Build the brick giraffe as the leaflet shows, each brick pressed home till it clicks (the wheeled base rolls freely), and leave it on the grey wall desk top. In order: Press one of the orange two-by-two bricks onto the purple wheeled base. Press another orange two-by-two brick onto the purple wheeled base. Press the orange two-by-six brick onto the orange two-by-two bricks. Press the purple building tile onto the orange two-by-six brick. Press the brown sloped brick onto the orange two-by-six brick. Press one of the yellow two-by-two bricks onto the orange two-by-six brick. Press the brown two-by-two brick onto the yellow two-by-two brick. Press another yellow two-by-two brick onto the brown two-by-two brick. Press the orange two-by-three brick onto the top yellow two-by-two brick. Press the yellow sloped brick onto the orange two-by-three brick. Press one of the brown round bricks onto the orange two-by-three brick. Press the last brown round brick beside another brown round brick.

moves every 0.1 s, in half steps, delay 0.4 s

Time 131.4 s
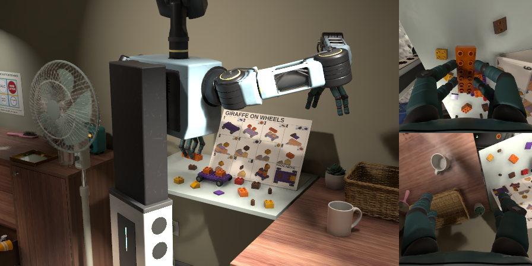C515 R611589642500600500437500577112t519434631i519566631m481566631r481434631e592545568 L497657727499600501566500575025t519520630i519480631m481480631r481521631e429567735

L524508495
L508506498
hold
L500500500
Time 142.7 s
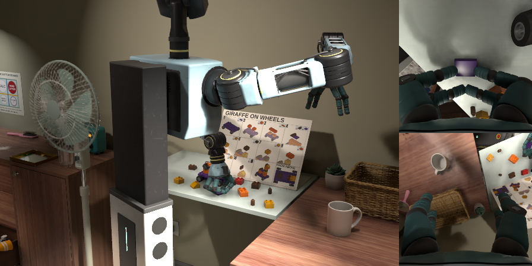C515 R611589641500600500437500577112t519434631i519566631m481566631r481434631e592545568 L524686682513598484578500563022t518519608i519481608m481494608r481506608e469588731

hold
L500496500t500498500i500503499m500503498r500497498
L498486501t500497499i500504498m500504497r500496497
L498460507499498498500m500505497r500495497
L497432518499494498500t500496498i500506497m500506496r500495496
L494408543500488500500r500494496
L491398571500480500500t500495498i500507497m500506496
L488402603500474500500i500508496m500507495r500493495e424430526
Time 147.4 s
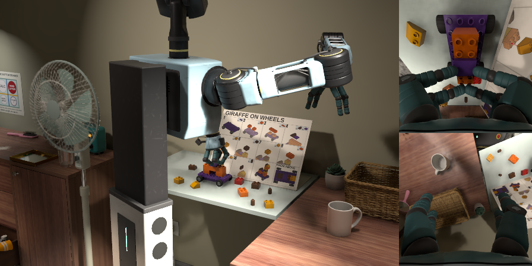C515 R611589641500600500437500577112t519434631i519566631m481566631r481434631e592545568 L522668718518598487555501583020t518518607i519481607m481494608r481506608e448575737

hold
hold
L499498498
Lt500495498i500507496m500506496r500494496
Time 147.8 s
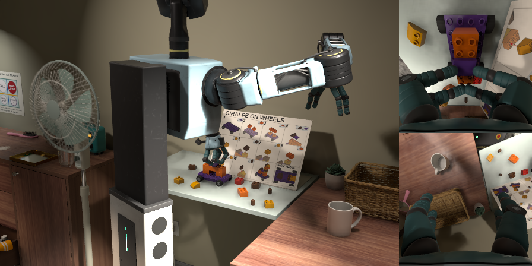C515 R611589642500600500437500577112t519434631i519566631m481566631r481434631e592545568 L522668718518598487555501583020t518518608i519482608m481495608r481505608e448575737

Lt500497499i500504497m500503498r500497498
Lt500499499i500502499m500502499r500498499
Lt500500499i500501500m500500499r500500499
Lt500502500i500498500m500498500r500502500
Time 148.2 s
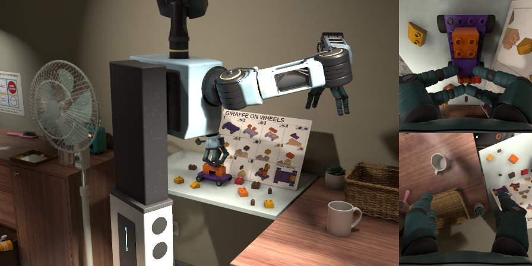C515 R611589641500600500437500577112t519434631i519566631m481566631r481434631e592545568 L522668718518597487555501583020t518518608i519482609m481495608r481505608e447574737

Lt500505500i500495500m500496499r500504499
Lt500508503i500491502m500485500r500515500
Lt500508503i500492503m500482502r500519502
Lt500504502i500496502m500485503r500516503
Lm500491502r500509502
hold
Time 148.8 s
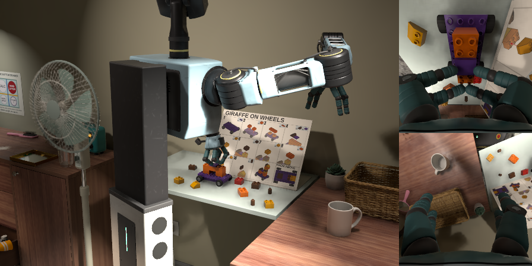C515 R611589641500600500437500577112t519434631i519566631m481566631r481434631e592545568 L522668718518597487555501583024t518520608i519480609m481492609r481508609e447574737

hold
L499498498
L499494498
L499488498
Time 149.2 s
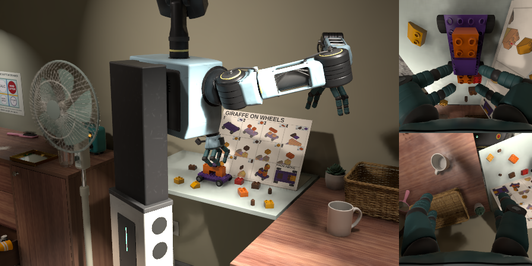C515 R611589641500600500437500577112t519434631i519566631m481566631r481434631e592545568 L522668718518597487555501583037t518527611i519473611m481475611r481525611e447574737

L498482499
L498474499
L498466501e497480503
L499460498e492482502
L499460498e492480502
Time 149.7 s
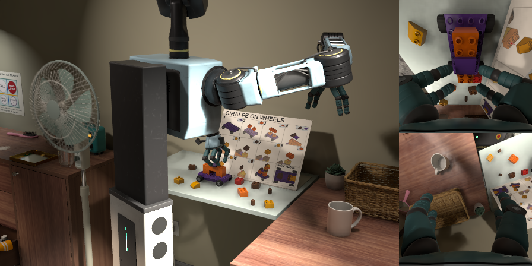C515 R611589641500600500437500577112t519434631i519566631m481566631r481434631e592545568 L522667718518597487555501583037t518527611i519473611m481473611r481527611e447574737

L498464499
L498470499
L500478500
hold
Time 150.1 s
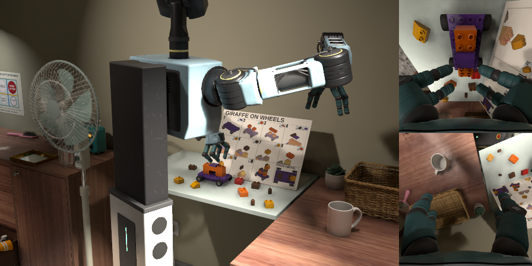C515 R611589641500600500437500577112t519434631i519566631m481566631r481434631e592545568 L522662718518597487555501583037t518527611i519473611m481473611r481527611e446572738

L499494498
hold
hold
hold
